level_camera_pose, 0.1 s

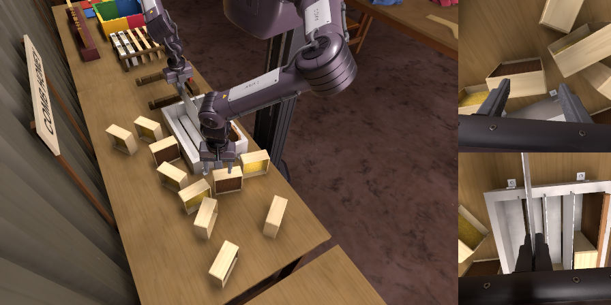R -199 723 909, 0 100 0, 88 0 48, 1. L -31 741 519, 0 100 0, -100 0 2, 65. Base. Camera 908, 1 78 62, 100 -1 0
R450681477500600500588500548001 L492685380500600500400500502065 B500500500

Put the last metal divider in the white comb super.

R454681465501600500588500548000 L493685367500600500401500510065
